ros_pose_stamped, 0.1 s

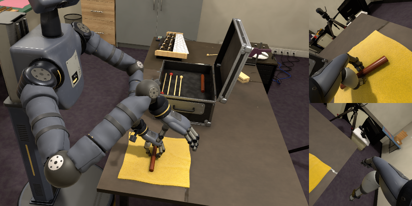R 543 -279 979, 0 0 -100, 100 0 0, 96, tips 15 -12 123, 21 106 124, 4 106 125, -13 107 122, -28 104 102. L 470 -3 633, 4 0 -100, -100 4 -4, 23, tips 16 -28 124, 24 -66 125, 7 -66 125, -10 -43 56, -22 -42 51. Base. Camera 477 -980 1608, -2 82 -57, 100 7 6
right_pose: {position: {x: 0.5429, y: -0.2786, z: 0.9792}, orientation: {x: -0.707, y: -0.707, z: 0.000, w: 0.000}}
right_gripper: {position: 0.0960}
right_thumb: {thumb_x: 0.0149, thumb_y: -0.0120, thumb_z: 0.1231}
right_index: {index_x: 0.0211, index_y: 0.1056, index_z: 0.1242}
right_middle: {middle_x: 0.0039, middle_y: 0.1063, middle_z: 0.1253}
right_ring: {ring_x: -0.0126, ring_y: 0.1067, ring_z: 0.1216}
right_little: {little_x: -0.0282, little_y: 0.1044, little_z: 0.1022}
left_pose: {position: {x: 0.4700, y: -0.0033, z: 0.6332}, orientation: {x: -0.692, y: 0.721, z: -0.011, w: 0.014}}
left_gripper: {position: 0.0231}
left_thumb: {thumb_x: 0.0156, thumb_y: -0.0276, thumb_z: 0.1237}
left_index: {index_x: 0.0244, index_y: -0.0656, index_z: 0.1250}
left_middle: {middle_x: 0.0065, middle_y: -0.0658, middle_z: 0.1249}
left_ring: {ring_x: -0.0100, ring_y: -0.0432, ring_z: 0.0561}
left_little: {little_x: -0.0219, little_y: -0.0419, little_z: 0.0506}
base: {forward: 0.0000, left: 0.0000, turn_left: 0.000}

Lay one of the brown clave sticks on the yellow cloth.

right_pose: {position: {x: 0.5429, y: -0.2784, z: 0.9792}, orientation: {x: -0.707, y: -0.707, z: 0.000, w: 0.000}}
left_pose: {position: {x: 0.4701, y: -0.0031, z: 0.6334}, orientation: {x: -0.692, y: 0.721, z: -0.011, w: 0.014}}
left_gripper: {position: 0.0326}
left_thumb: {thumb_x: 0.0156, thumb_y: -0.0240, thumb_z: 0.1238}
left_index: {index_x: 0.0244, index_y: -0.0710, index_z: 0.1250}
left_middle: {middle_x: 0.0065, middle_y: -0.0711, middle_z: 0.1249}
left_ring: {ring_x: -0.0100, ring_y: -0.0417, ring_z: 0.0591}
left_little: {little_x: -0.0219, little_y: -0.0404, little_z: 0.0541}
